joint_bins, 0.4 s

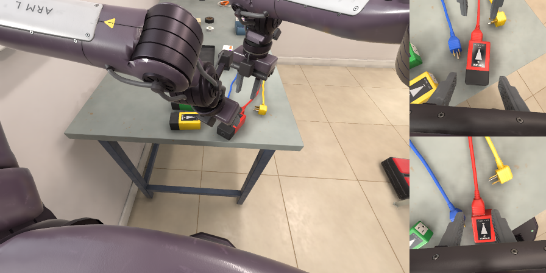R joints 122 -7 -125 53 -79 47 169, 581 -3 899, 0 0 -100, -41 -91 0, 42. L joints -54 143 77 129 -66 -5 161, 458 44 901, 52 -23 -82, -40 -91 0, 64. Torso joints 535. Camera 127 19 1238, 59 14 -80, 24 -97 0

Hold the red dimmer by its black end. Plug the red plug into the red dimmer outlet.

133 119 112 115 128 148 119 97 134 125 134 131 123 137 131 149 129
